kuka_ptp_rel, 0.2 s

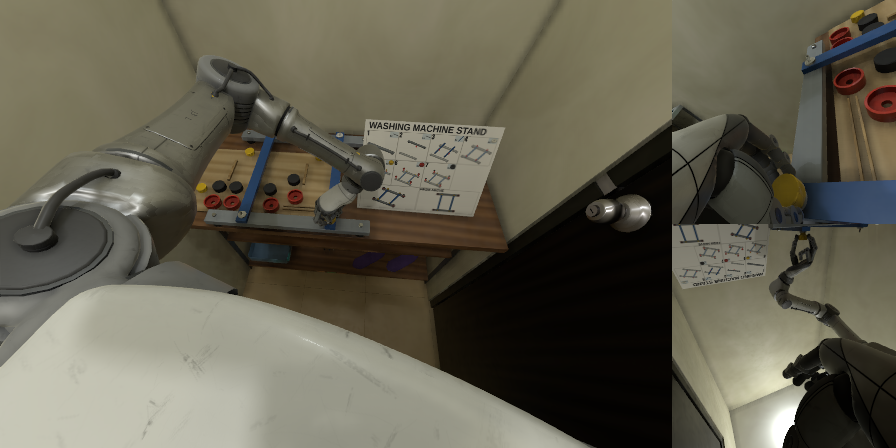R joints -59 13 -19 94 -10 101 -120, 81 -291 192, 44 -35 82, 52 85 9, 104, tips 9 -10 133, 25 112 135, 7 113 135, -11 113 131. L joints 73 40 -98 103 97 -92 -145, 499 203 79, 0 0 -100, 75 -67 0, 29, tips 15 -28 134, 26 -73 135, 6 -73 135, -11 -46 60. Torso joints 855. Base. Camera 117 26 718, 49 20 -85, 38 -93 0

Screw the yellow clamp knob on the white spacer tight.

R: PTP_REL {A1 0.11, A2 -0.05, A3 -0.02, A4 -0.23, A5 -0.03, A6 0.10, A7 -0.07}
L: PTP_REL {A1 1.19, A2 -0.59, A3 -4.35, A4 5.60, A5 -9.88, A6 -1.51, A7 -10.42}
L: GRIP(13.8)
L: SET_thumb({thumb_x 0.4, thumb_y -3.3, thumb_z -1.8})
L: SET_index({index_x -0.2, index_y 1.7, index_z -0.5})
L: SET_middle({middle_x 0.0, middle_y 1.5, middle_z -0.5})
SET_torso({t1 1.1})
